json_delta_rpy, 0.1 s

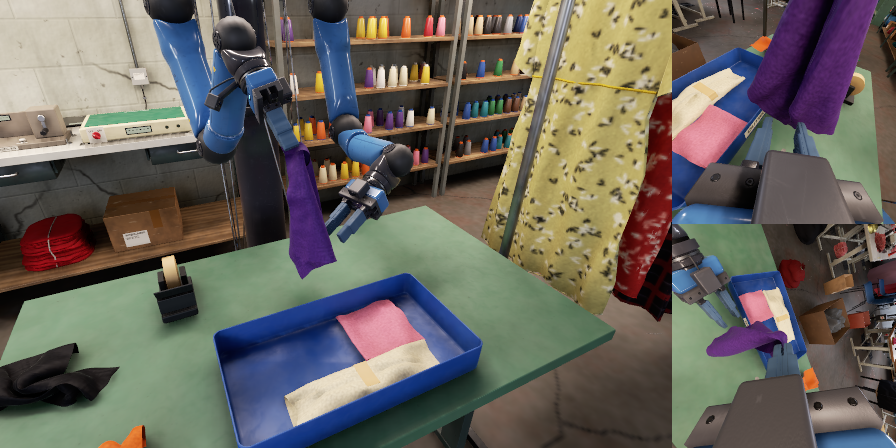R 607 -95 353, 66 19 -72, 75 -17 64, 2. L 611 -6 152, 30 -83 -48, -94 -34 1, 33. Base. Camera 1226 -285 548, -79 36 -49, 42 91 -1

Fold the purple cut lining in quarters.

{"right": {"grip": 0.03}, "left": {"position": {"x": -1.8, "y": 5.3, "z": 2.6}}}
